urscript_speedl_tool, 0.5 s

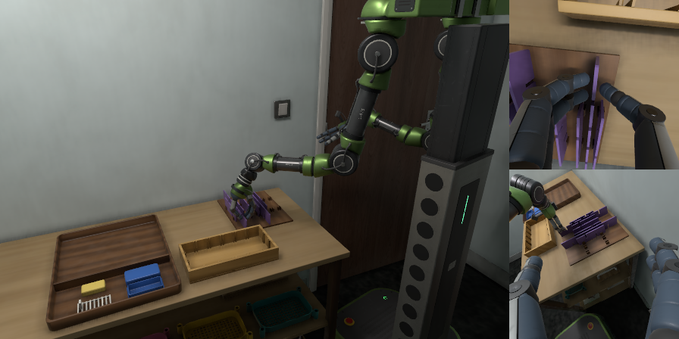R 305 512 1547, -87 48 -13, -4 19 98, 126, tips 0 -75 146, 12 74 147, -12 74 147. L -61 748 1293, 4 100 2, -93 5 -38, 12, tips 0 15 146, 12 -14 146, -12 -14 146. Base. Camera 1592, -1 39 92, 100 2 0

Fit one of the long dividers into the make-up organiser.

speedl(in_tool([0.000, 0.000, 0.000, 0.00, 0.00, 0.00]), a=5) # right
rq_move(0) # right
set_thumb([0.000, 0.000, 0.000]) # right
set_index([0.000, 0.000, 0.000]) # right
set_middle([0.000, 0.000, 0.000]) # right
speedl(in_tool([-0.001, 0.002, 0.011, 0.01, 0.00, 0.00]), a=5) # left
rq_move(229) # left
set_thumb([0.000, 0.000, 0.000]) # left
set_index([0.000, 0.000, 0.000]) # left
set_middle([0.000, 0.000, 0.000]) # left
set_base([0.000, 0.000, 0.000])
